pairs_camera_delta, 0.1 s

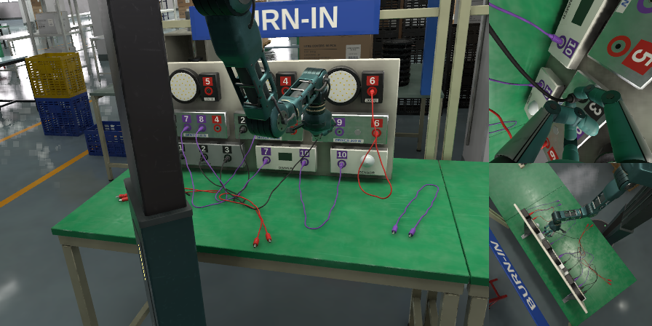R 254 -95 1457, 26 37 89, 16 -93 33, 23, tips 0 30 106, 13 8 150, -12 7 149. Base. Camera 676, -7 -92 -39

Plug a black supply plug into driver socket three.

position x=+2 y=-2 z=+6 rotation rx=+1.0 ry=+0.5 rz=-0.3 grip=-15 thumb thumb_x=+0 thumb_y=+0 thumb_z=+0 index index_x=-20 index_y=-12 index_z=-14 middle middle_x=+21 middle_y=-12 middle_z=-15 | base forward=+0 left=+0 turn_left=+0.0
